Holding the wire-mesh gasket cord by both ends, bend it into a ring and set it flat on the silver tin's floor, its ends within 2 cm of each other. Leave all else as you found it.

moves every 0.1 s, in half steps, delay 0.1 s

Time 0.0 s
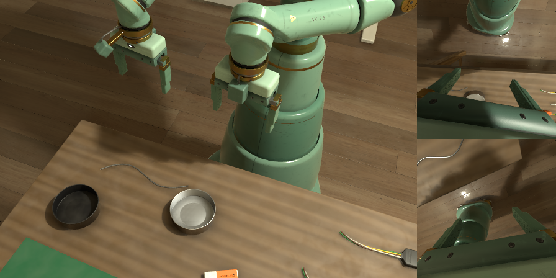C552 R462667421500600500414500551110e447590489 L518663388501600500586499450110e583607417

hold
R500498500 L500498500
Re496506501 Le499510503
Re492512503 Le499518506
R501500502 L501502502
Re496506501 Le498508504
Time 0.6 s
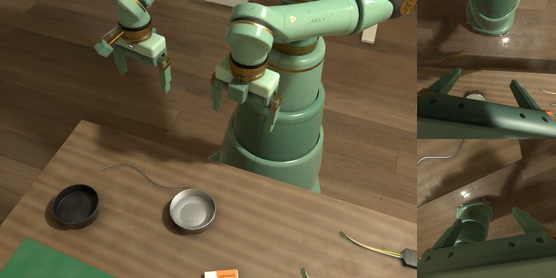C552 R462667421500600500414500551110e446591489 L518663388501600500586499449110e583609418

L500498500
hold
hold
hold
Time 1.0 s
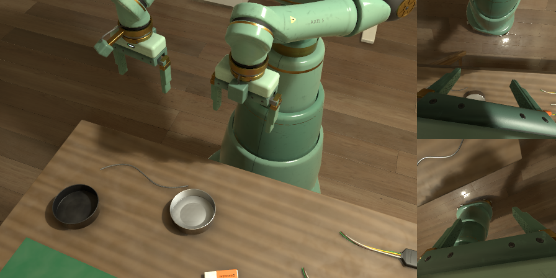C552 R462667421500600500414500551110e445592489 L518663388501600500586499450110e583610419

R500500500
L500502500502494503500
L498506497511476509500e509500489
L493510493524452518500e519500475
L487506484538426525500e528500467
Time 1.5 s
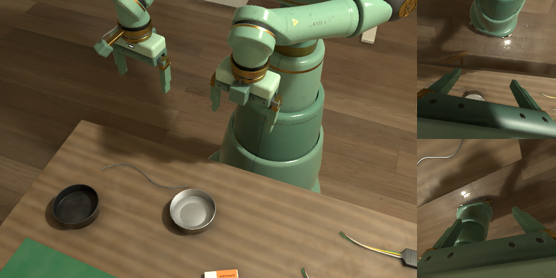C552 R462667421500600500414500551110e445592489 L517664388498600504590504457110e584610418

L480492470550402529500e536498460
L475472447563384533500e543496452
L475446418574372535500e551492450
L479420389584370536500e552488448
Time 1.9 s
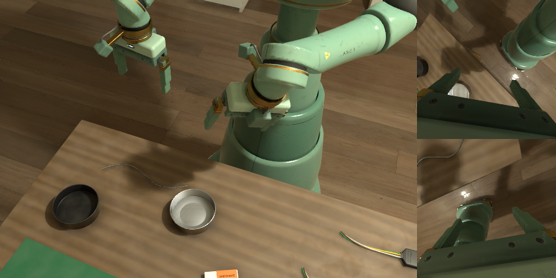C552 R462667421500600500414500551110e445592489 L513662381465590526591526532110e591610409

L491400367588378538500e549486451
L507394359584392540500e547486459
L518396365574412539500e542486465
L524412388559434535500e531488475
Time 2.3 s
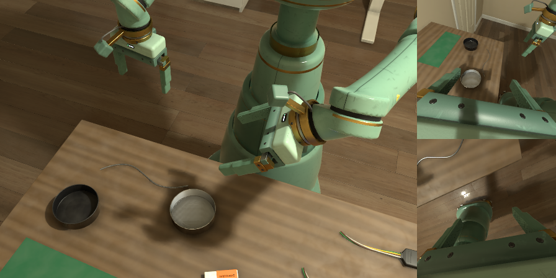C552 R462667421500600500414500551110e445592489 L510642354420557519520495598110e602607398

L521440423540458524500e521492484
L512468463521478513500e510496493
L505490489
L502498499
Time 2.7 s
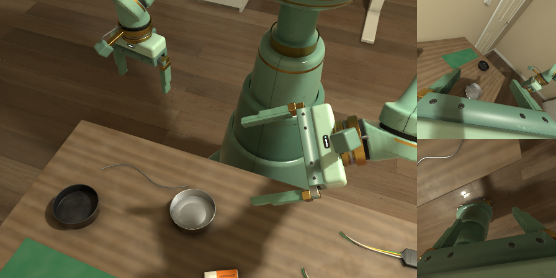C552 R462667421500600500414500551110e445592489 L515629336407538503489464593110e607604394

hold
hold
R495494489500504500495
R488488474500510500478
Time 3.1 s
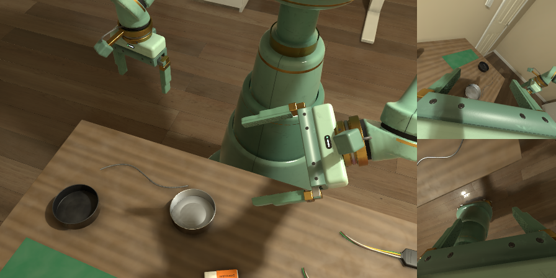C552 R462667421500600500414500551110e445592489 L515629336407537503488464593110e607604394

R478478452498520501500
R467468433497528502478
R459458417499534503500
R455454407499538503479
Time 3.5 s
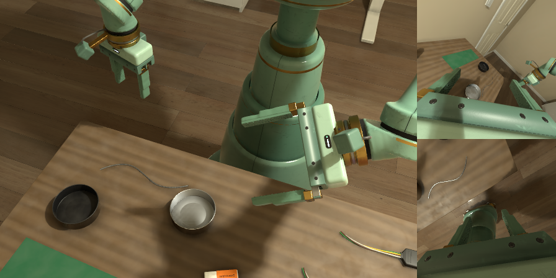C552 R456662409499600499424500565066e446592482 L515629336407537503488464593110e607605394

R453454404497538502500
R454454406498538504483
R457456413498536504500
R465462425497530502494
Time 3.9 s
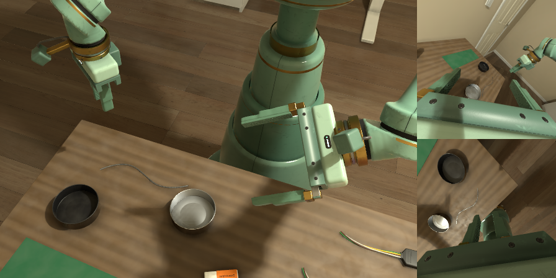C552 R446652388497600499446499584028e448587463 L515629336407537503488464593110e607605394

R475474447497522502500
R483484468498514504500
R491492487
hold
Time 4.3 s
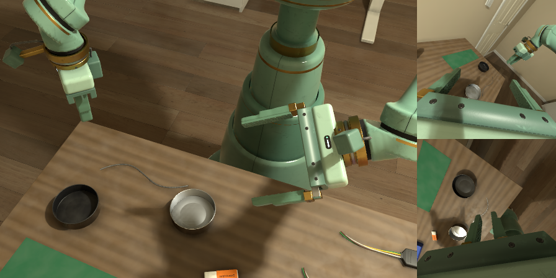C552 R441647378495600498460500592022e452582450 L515629336407537503488464593110e607605394

hold
hold
R500504500 L500502500
R500512500e504516499 L498512501e511508491
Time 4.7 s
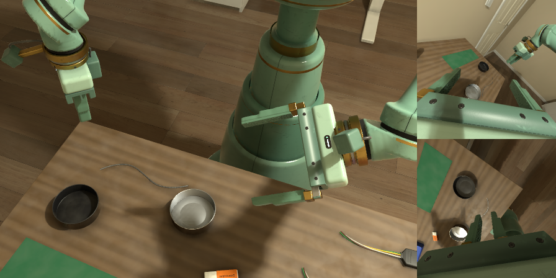C552 R441647378495600498460500591022e452581450 L515629336407537503488464593110e607605394

R501524502e506536501 L499526503e519518485
R501538502e506548501 L503538501e519528485
R502548499e508550497 L500546500e513532487
R500548500e506550498 L500548500e509534489
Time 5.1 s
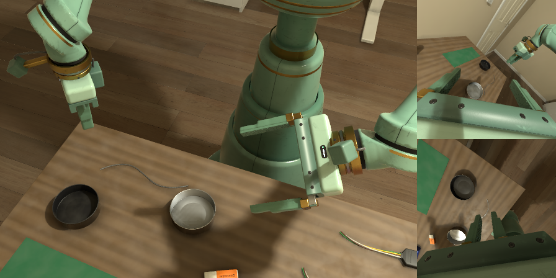C552 R441654378495600498459500591022e453588450 L515636336407537503488464593110e610608392

R500542500e504548499 L501544502e511536491
R500540500500500500500e502546499 L501540502e509536492
R500536500e500546500 L501534502e509536492
R501536502e498546501 L501536502e509536492
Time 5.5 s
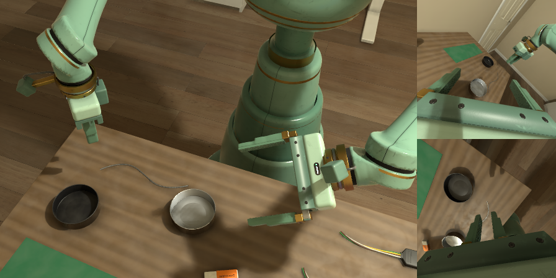C552 R441664378495600498460500591022e454599450 L515646336407537503488464593110e612616390

R501538502e500546500 L500538500e508536490
R500538500e500546500 L500538500e508536490
R500540500e500548500 L501538502e508536490
R501540502e501548502 L501538502e508536490
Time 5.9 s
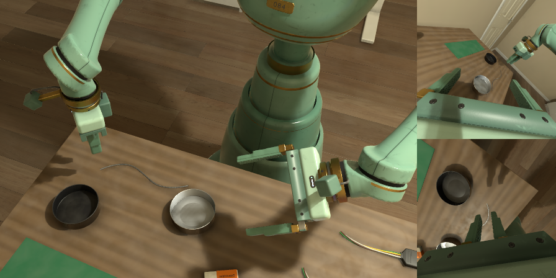C552 R441672377495600498459500591022e454609450 L515655336407537503488464593110e614624388

R501538502e503548501 L499538503e508534490
R500534500e502546499 L501536502e509532489
R500530500e500546500 L500530500e512530485
R500522500e498548501 L500522500e515528483
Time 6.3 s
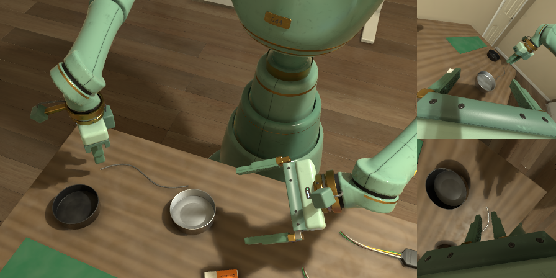C552 R441681378495600498460500591022e455620450 L515663336407537503488464593110e616632386

R500510500e503532501 L501510502e514514486
Le506500491
hold
hold
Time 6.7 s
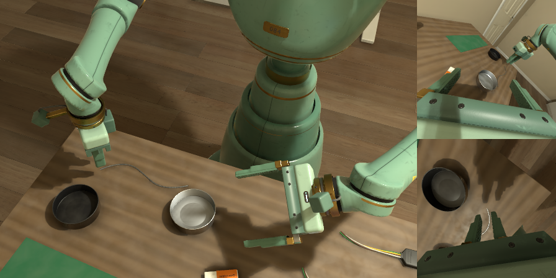C552 R440683377495600498460500591022e455627450 L515665336407537502488465593110e619635383

hold
R501508502 L500500500
R503518505500502500496
R504530507
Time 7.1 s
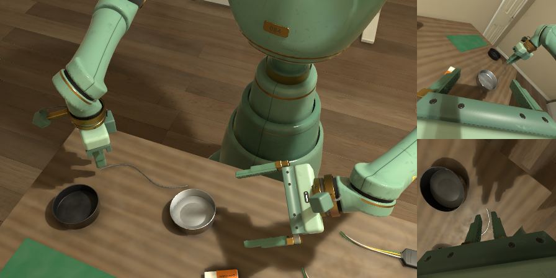C552 R441684378495600498460500592022e455627450 L515665336407537502488464593110e619635383

R504538507500502500500
R506538506
R505528504498502501500
R501516502
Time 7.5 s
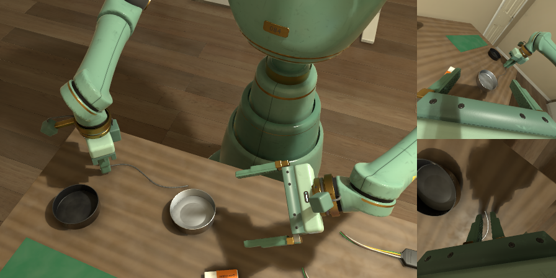C552 R442691379495600498461500592018e457628451 L515665336407537502488465593110e619635383

R500508500
hold
R498506501
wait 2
R501504502500500500496
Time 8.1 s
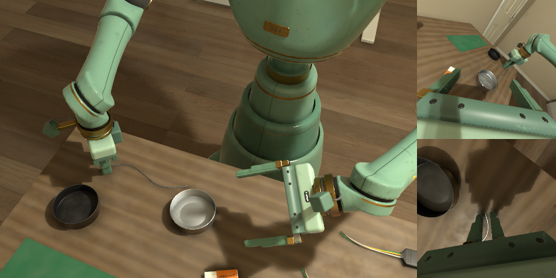C552 R442693379495600498461500592017e457629451 L515665336407537502488465593110e619635383

R501502502500500500483
hold
R501498502
R504488502498498501500
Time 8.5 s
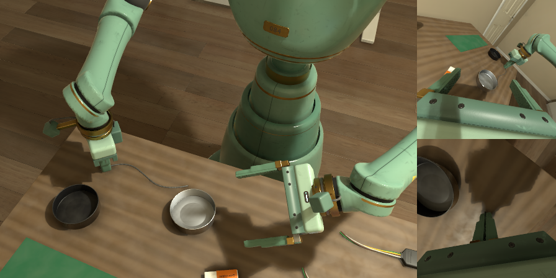C552 R442693379495600498461500592002e457629451 L515665336407537502488465593110e619635383

R506470501495494503500
R507446503489488505500
R511428505486482507500
R513412506484478508500
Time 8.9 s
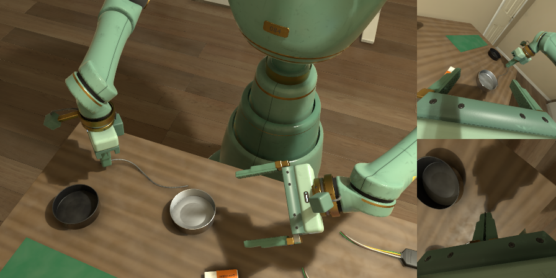C552 R443686379493599493457504590002e455630455 L515665336407537502488464593110e619635383

R515402504482476509500
R517400503481476511500
R517404503481476511500
R515414504482476509500
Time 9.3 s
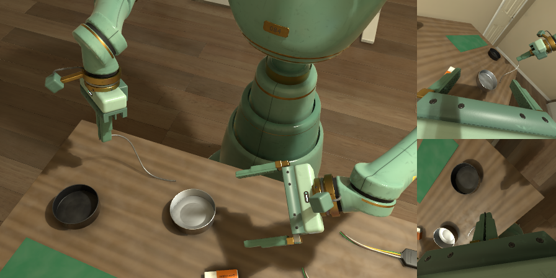C552 R446666380488596477441512580002e450630463 L515665336407537502488465593110e619635383

R512428504482478509500
R508450502486484507500
R506470501491488504500
R503482501
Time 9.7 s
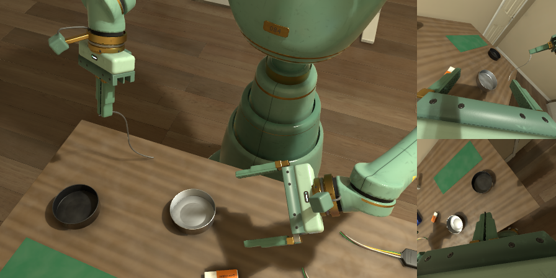C552 R449650381486591462428517568002e446628468 L515665336407537502488465593110e619635383

R502490499498498501500
R500492500
R500490500
R500484500
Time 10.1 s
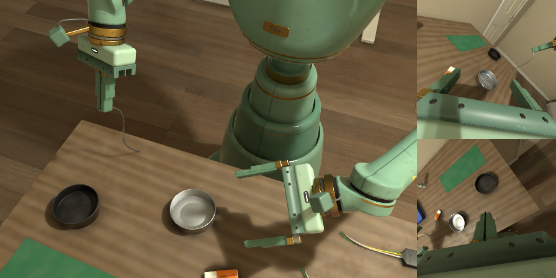C552 R450647381486590460426517565002e445628468 L515665336407537502488465593110e619635383

R503478498
R509474492
R516470484
R527470472
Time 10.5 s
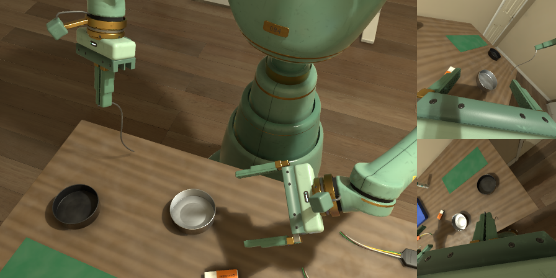C552 R450643380486590460426517565002e444626465 L515665336407537502488465593110e619635383

R538468460 L500500500500500500493
R551468447 L497508495
R562470435 L493516490501498502487
R573472422 L492518488501496502500
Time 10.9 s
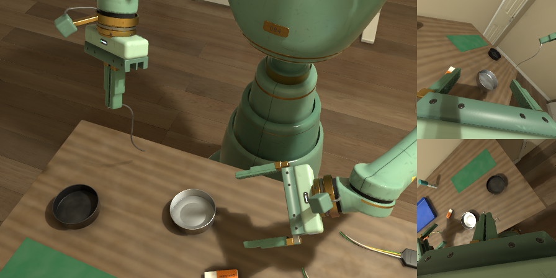C552 R459636371486591460426517565002e447622453 L514666336407537502488465593110e618635383

R581470415 L492518488500496500480
R582468414 L491518487
R581468415 L492516488500496500500
R575470421 L496510493
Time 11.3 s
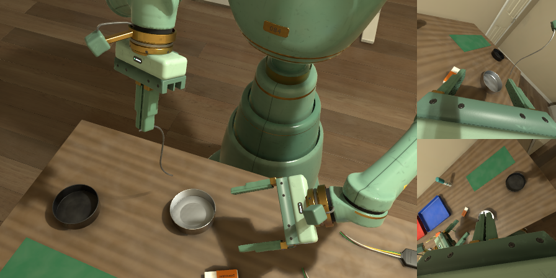C552 R476630353486591461426517565002e459614434 L512670333407537501486464592090e613636383

R567472431
R553474446
R540478459
R527486472
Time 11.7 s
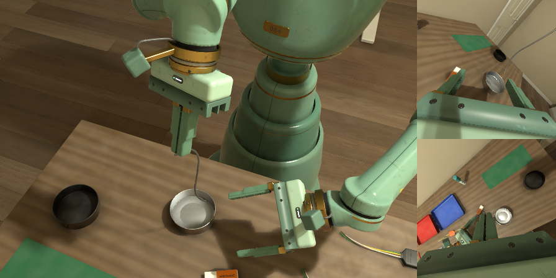C552 R489624339486591461426517565002e473604420 L512672332407537499485464592090e612636383

R515490483
R509496492
R503498498
hold
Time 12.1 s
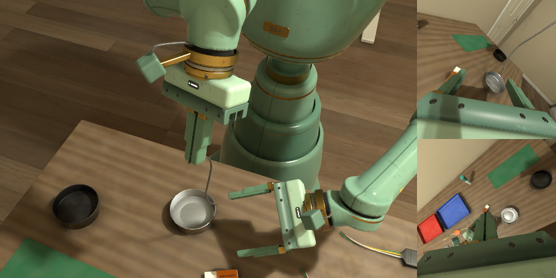C552 R494622333486591460426517565002e477599417 L512672332407537499485464592090e612636383

hold
hold
hold
hold
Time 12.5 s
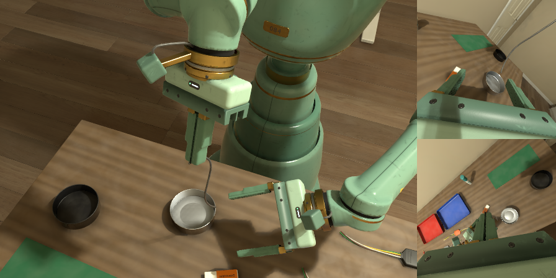C552 R495622333486591460426517565002e477599417 L512672332407537499485464592090e612636383

hold
hold
hold
hold
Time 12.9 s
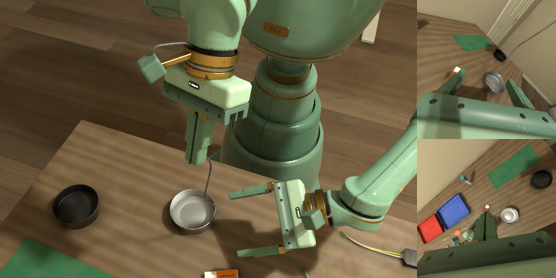C552 R495622333486591460426517565002e477599417 L512672332407537499485464592090e612636383

hold
hold
hold
hold
hold
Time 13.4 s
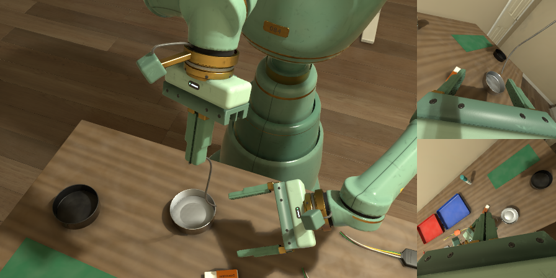C552 R494622333486591460426517565002e477599417 L512672332407537499485464592090e612636383

hold
hold
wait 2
L496496505500500500493
L489494509500500500472
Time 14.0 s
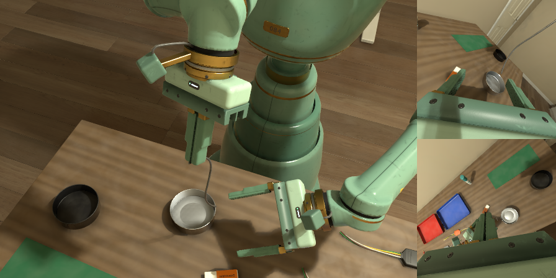C552 R494622333486591460426517565002e477599417 L512671332407537499485464592086e612636383

L480490513
L473486518500500500479
L471484522
L471484522500500500493
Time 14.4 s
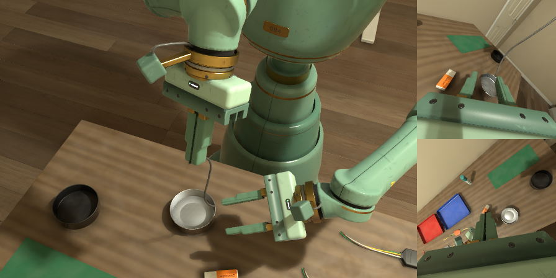C552 R494622333486591460426517565002e477599417 L507669335407537499485464592041e611637383

L478486514
L487492509
L493496504
hold
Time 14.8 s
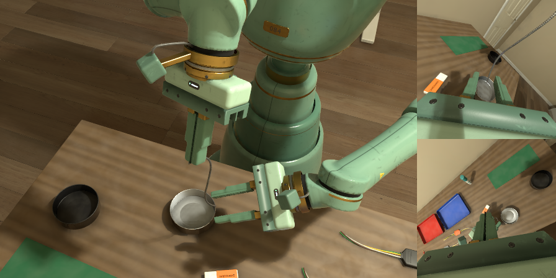C552 R494622333486591460426517565002e477599417 L503667338407537499485464592034e610637383

hold
L498498501
L494498502500500500494
L488500503
L486500504
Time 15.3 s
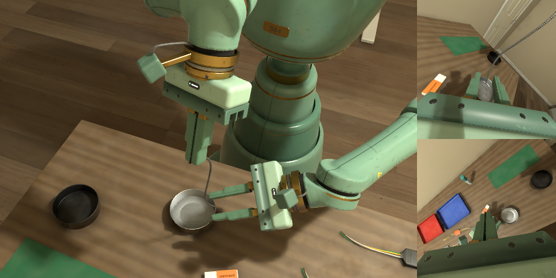C552 R495622333486591460426517565002e477599417 L501667338407537499485464592028e609637383

L489500502
L494500502
L497500502
hold
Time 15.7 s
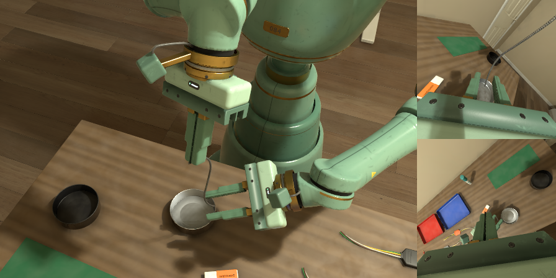C552 R494622333486591460426517565002e477599417 L499667338407537499485464592028e607637383

hold
L501500502500500500492
hold
L500498500
hold
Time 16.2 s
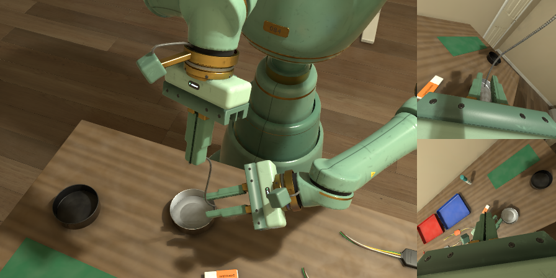C552 R494622333486591460426517565002e477599417 L499667338407537499485464592020e607637383

hold
L501500502500500500480
hold
hold
hold
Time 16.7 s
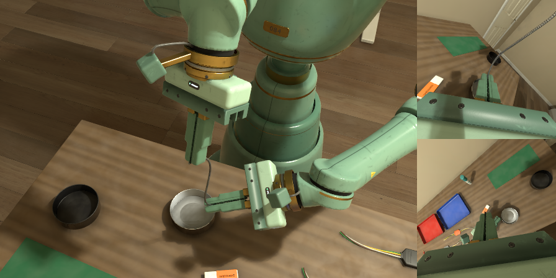C552 R494622333486591460426517565002e477599417 L499667338407537499485464592002e607637383

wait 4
R497502507494492502500 L501496497499508496500
R495506511488484503500 L503494493497516492500
R489516517483472504500 L507490488495528489500
R487522523478460507500 L511484481492538481500
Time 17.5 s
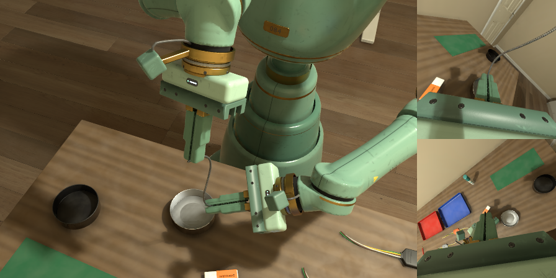C552 R494623334488587453420520557001e474603419 L500667337409541507492465593002e606635380

R488530529477448508500 L511478473487544473500
R490538535477438508500 L509472470479550468500
R493544536479430509500 L505466468471550464500
R497550535488424511500 L502460467462548461500
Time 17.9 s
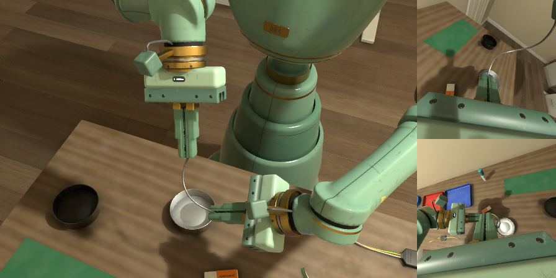C552 R491630341506577437403520515002e460615433 L502661331426560530519476595002e596622367

R503554529498424511500 L499456474452544460500
R504558521506424513500 L497454481446538462500
R502556511516430513500 L495456489443530468500
R499552503523438516500 L496458498442522474500
